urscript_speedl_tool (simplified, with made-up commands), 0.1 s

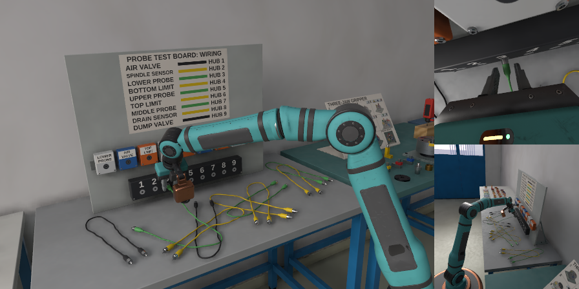R -208 512 1128, -20 89 41, 89 0 45, 33. Base. Camera 582, -2 30 95, 100 5 0

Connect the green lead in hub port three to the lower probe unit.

speedl(in_tool([-0.029, 0.000, -0.060, 0.00, 0.00, 0.00]), a=5)
rq_move(179)
set_base([0.000, 0.000, 0.00])
